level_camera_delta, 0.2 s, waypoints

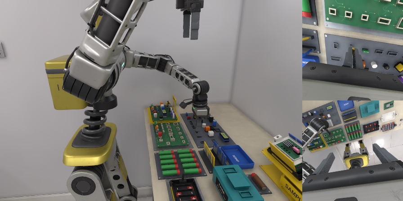R 124 26 660, 0 100 0, 3 0 -100, 110. L 219 473 853, 0 100 0, 0 0 100, 5. Base. Camera 523, -1 35 94, 100 3 0

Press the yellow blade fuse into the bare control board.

R500500500 L460494527500538500495 B500500500
